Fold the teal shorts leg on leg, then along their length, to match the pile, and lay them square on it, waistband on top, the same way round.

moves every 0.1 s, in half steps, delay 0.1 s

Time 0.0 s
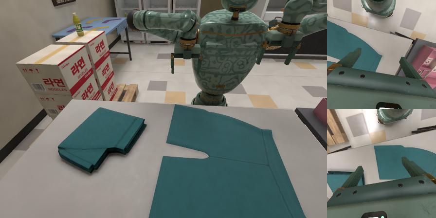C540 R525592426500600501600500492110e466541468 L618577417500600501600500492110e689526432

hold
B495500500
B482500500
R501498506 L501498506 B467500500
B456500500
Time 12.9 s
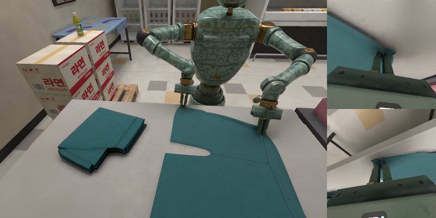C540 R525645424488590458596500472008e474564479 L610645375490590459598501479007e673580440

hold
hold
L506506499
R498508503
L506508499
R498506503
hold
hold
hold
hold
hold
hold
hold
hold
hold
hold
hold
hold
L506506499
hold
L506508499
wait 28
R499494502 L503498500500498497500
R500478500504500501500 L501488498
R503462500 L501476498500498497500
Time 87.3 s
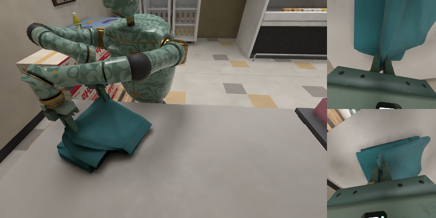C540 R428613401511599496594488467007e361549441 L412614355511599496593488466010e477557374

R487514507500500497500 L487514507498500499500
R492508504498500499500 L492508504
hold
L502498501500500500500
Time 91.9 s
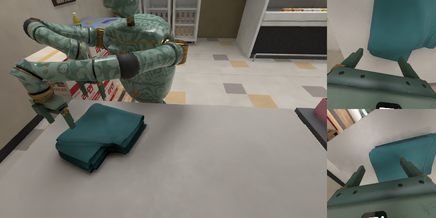C540 R416610408505600498594495466100e354544449 L399610361504600499594496466100e468558379

R510470500 L510468500
R503490500
L499500502500500500500
hold
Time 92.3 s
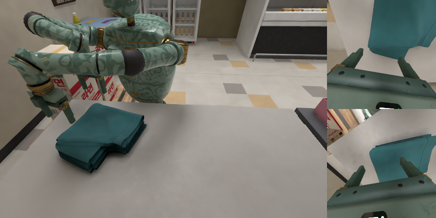C540 R418603407500600500594500466100e358539448 L401603361500600500594500466100e472554377

R500498503500500500510 L503498502500500500510
R498494509 L518494506
R493490515500502500500 L533490513500502500500
R493486520500504500500 L547484518e557476475
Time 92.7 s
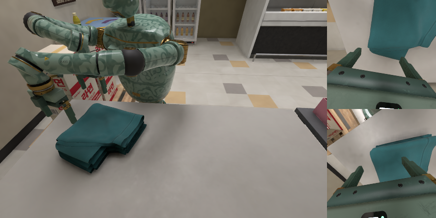C540 R417603408500600500594499466110e358539449 L402603361500600500594500466110e473554376

R489482524 L555482520500502500500
R487480527502504501500 L561480522500504500500
R487480530 L567480524
R486480532500504500500 L572478525501504498500
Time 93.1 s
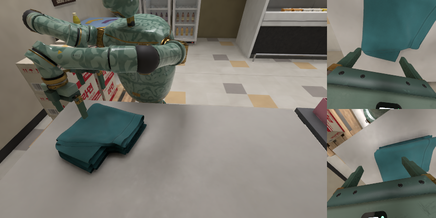C540 R415599413500600500593500464110e355537453 L414600365499600499593500464110e486549371

R486480532500504500500 L573478526501504498500
R486478532500504500500 L572478527501504498500
R486478532502504501500 L571480526501504498500
R487482530502504501500 L565480524501504498500
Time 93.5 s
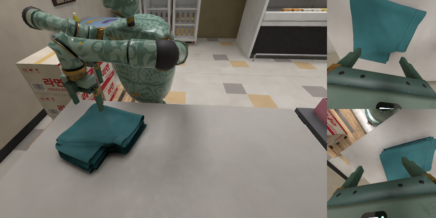C540 R412595419501600499592499461110e351535459 L429595370499600499592500461110e502544368

R489484524 L559482522
R489486521500502500500 L549484518501502498500
R491488518 L542486514
R497492510502502501500 L524492508501502498500
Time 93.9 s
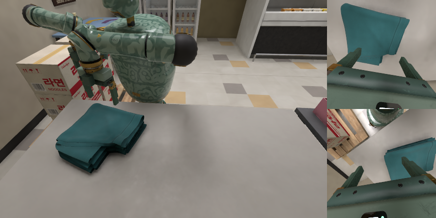C540 R409591425500600500591500459110e348534465 L442591375499600500591500459110e514541368

hold
R500500500
hold
hold
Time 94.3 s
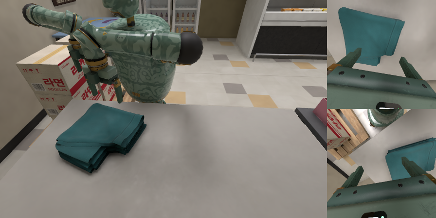C540 R408590426500600500591500458110e348533466 L444591375500600500591500458110e517541368

hold
hold
hold
hold
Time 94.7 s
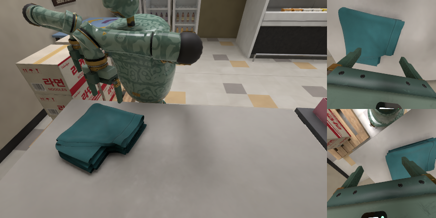C540 R408590426500600501591500458110e348533466 L444591375500600500591500459110e517541368

hold
hold
hold
hold
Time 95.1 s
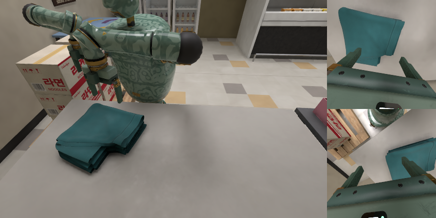C540 R408590426500600501591500458110e348533466 L444590375500600500591500459110e517541368

done
